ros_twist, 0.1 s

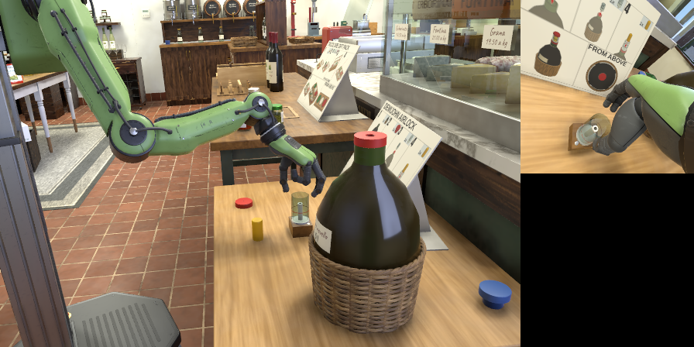R 513 -419 117, 0 0 -100, 63 -78 0, 58, tips 15 10 124, 24 83 125, 7 83 125, -10 40 66. Base. Camera -8 -1211 510, 43 83 -35, 88 -48 -5

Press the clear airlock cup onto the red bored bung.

twist: {linear: {x: -0.001, y: 0.000, z: -0.070}, angular: {x: -0.01, y: 0.00, z: 0.14}}
gripper: {position: 0.058}
thumb: {thumb_x: 0.000, thumb_y: 0.000, thumb_z: 0.000}
index: {index_x: 0.000, index_y: 0.000, index_z: 0.000}
middle: {middle_x: 0.000, middle_y: 0.000, middle_z: 0.000}
ring: {ring_x: 0.000, ring_y: 0.000, ring_z: 0.000}
cmd_vel: {linear: {x: 0.000, y: 0.000}, angular: {z: 0.00}}
